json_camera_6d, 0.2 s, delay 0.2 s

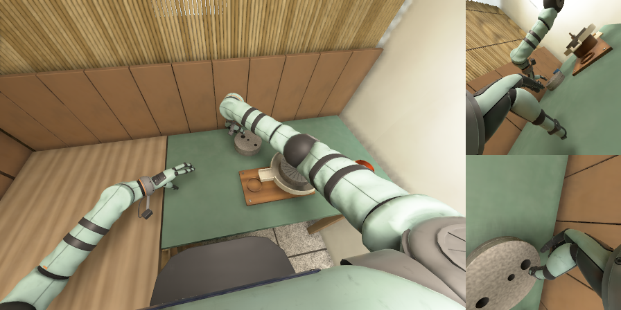R 28 -107 765, 58 42 70, -67 -24 70, 22, tips 13 15 105, 13 64 105, 6 37 63. L -182 87 614, 43 18 88, -63 76 15, 81, tips 13 10 103, 18 -89 104, 3 -89 105. Base. Camera 612, 1 -59 -81
{"right": {"position": [0.028, -0.107, 0.765], "rotation": [-0.457, 0.878, -0.142, -0.673, -0.237, 0.701], "gripper": 0.022, "thumb": [0.013, 0.015, 0.105], "index": [0.013, 0.064, 0.105], "middle": [0.006, 0.037, 0.063]}, "left": {"position": [-0.182, 0.087, 0.614], "rotation": [0.647, 0.620, -0.444, -0.629, 0.763, 0.149], "gripper": 0.081, "thumb": [0.013, 0.010, 0.103], "index": [0.018, -0.089, 0.104], "middle": [0.003, -0.089, 0.105]}, "base": [0.000, 0.000, 0.000]}

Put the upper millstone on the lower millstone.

{"right": {"position": [0.029, -0.103, 0.770], "rotation": [-0.458, 0.877, -0.143, -0.673, -0.238, 0.700], "gripper": 0.022, "thumb": [0.013, 0.015, 0.105], "index": [0.013, 0.064, 0.105], "middle": [0.006, 0.037, 0.063]}, "left": {"position": [-0.182, 0.087, 0.614], "rotation": [0.647, 0.620, -0.444, -0.629, 0.763, 0.148], "gripper": 0.081, "thumb": [0.013, 0.010, 0.103], "index": [0.018, -0.089, 0.104], "middle": [0.003, -0.089, 0.105]}, "base": [0.000, 0.000, 0.000]}
